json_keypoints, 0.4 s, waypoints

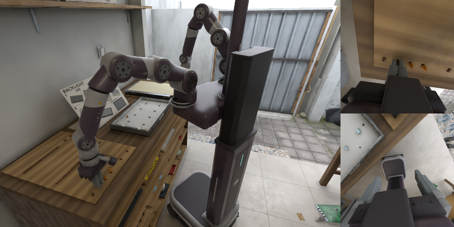R 334 -103 152, 0 0 -100, 0 -100 0, 94. L 82 647 35, 0 0 -100, 51 -86 0, 7. Base. Camera -485 744 637, 66 -57 -50, -66 -75 -1
{"right": {"points": [334.2, -102.7, 272.4, 334.0, -45.9, 152.3, 334.0, -159.9, 152.5]}, "left": {"points": [82.4, 646.8, 154.7, 89.2, 635.1, 34.7, 75.7, 658.0, 34.7]}, "base": [0.0, 0.0, 0.000]}

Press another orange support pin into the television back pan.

{"right": {"points": [334.0, -102.8, 272.5, 333.7, -45.9, 152.5, 333.7, -159.9, 152.6]}, "left": {"points": [97.4, 619.4, 197.9, 102.6, 610.7, 77.9, 92.4, 627.9, 77.9]}, "base": [0.0, 0.0, 0.001]}
